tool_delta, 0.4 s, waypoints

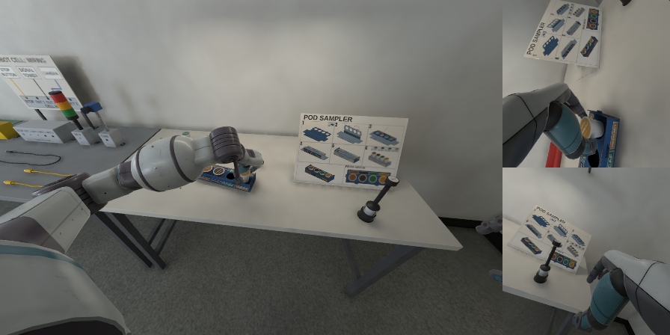R 534 377 163, 2 92 38, 28 -37 88, 49, tips 22 11 153, 22 105 155, 9 54 93. L -27 466 522, -29 89 36, -84 -5 -55, 27, tips 21 -24 153, 23 -88 155, 9 -54 89. Base. Head 30 40. Camera 545, 0 64 77, 100 0 0

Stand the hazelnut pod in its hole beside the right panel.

R500499499500500500501t500500500i500500500m500500500 L510499520500500500498t500498500i500502500m500500500 B500500500
